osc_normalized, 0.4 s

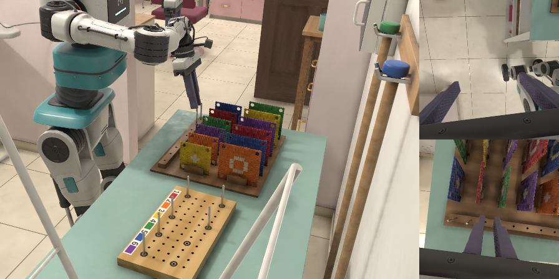R 417 -44 130, 25 -5 -97, -17 -99 1, 19. L 241 350 222, 0 0 -100, 0 -100 0, 128. Base. Camera 668 -1453 775, -12 87 -48, 98 17 6

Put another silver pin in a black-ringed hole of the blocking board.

[0.016, 0.278, -0.053, 0.000, 0.000, 0.000, 0.71, 0.000, 0.000, 0.000, 0.000, 0.000, 0.000, -1.00, 0.000, 0.000, 0.000]
